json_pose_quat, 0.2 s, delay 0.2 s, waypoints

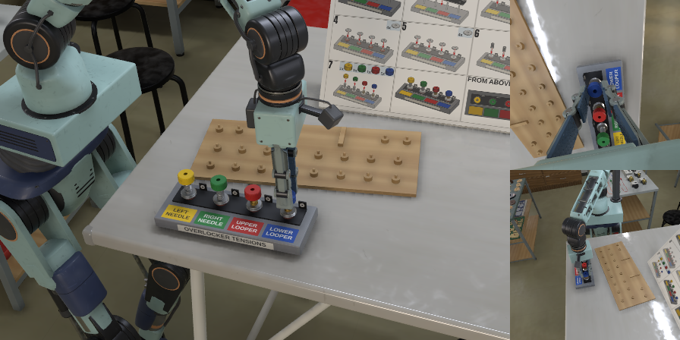R 568 -83 81, 0 0 -100, 24 -97 0, 26. Base. Camera 1003 -884 870, -41 66 -63, 88 46 -8
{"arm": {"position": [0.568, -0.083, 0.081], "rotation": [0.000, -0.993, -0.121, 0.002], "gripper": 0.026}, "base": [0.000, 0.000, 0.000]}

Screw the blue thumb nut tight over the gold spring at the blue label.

{"arm": {"position": [0.568, -0.082, 0.081], "rotation": [0.001, -0.992, -0.123, 0.001], "gripper": 0.032}}
